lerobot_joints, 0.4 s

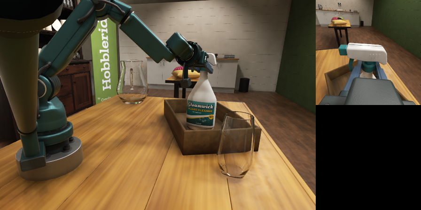R joints 18 32 100 -73 -43 50, 501 -17 223, 84 41 -34, 44 -90 -1, 32. Camera 9 -514 282, 50 82 -27, 86 -51 1
{"j1.pos": 18.2, "j2.pos": 32.0, "j3.pos": 99.9, "j4.pos": -73.4, "j5.pos": -43.1, "j6.pos": 49.7, "grip.pos": 40}

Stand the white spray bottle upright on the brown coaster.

{"j1.pos": 17.7, "j2.pos": 31.7, "j3.pos": 101.5, "j4.pos": -70.3, "j5.pos": -43.2, "j6.pos": 46.9, "grip.pos": 59}
